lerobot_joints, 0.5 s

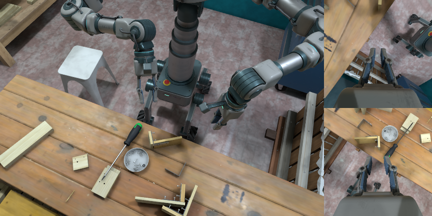R joints 79 24 -72 109 48 -82 -132, 561 13 912, 55 28 -79, 50 -87 4, 32. L joints 98 52 -95 96 -87 77 -15, 552 261 868, 9 -15 -98, -85 -53 0, 14. Torso joints 271. Base. Camera 962 191 1574, -49 -16 -86, -33 94 2
{"right_j1.pos": 78.8, "right_j2.pos": 24.0, "right_j3.pos": -71.5, "right_j4.pos": 108.6, "right_j5.pos": 47.7, "right_j6.pos": -81.7, "right_j7.pos": -132.2, "right_grip.pos": 34, "left_j1.pos": 98.1, "left_j2.pos": 52.4, "left_j3.pos": -94.5, "left_j4.pos": 95.8, "left_j5.pos": -86.8, "left_j6.pos": 77.2, "left_j7.pos": -15.0, "left_grip.pos": 15, "t1.pos": 271.0, "forward.pos": 0.0, "left.pos": 0.0, "turn_left.pos": 0.0}

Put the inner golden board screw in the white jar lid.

{"done": true}
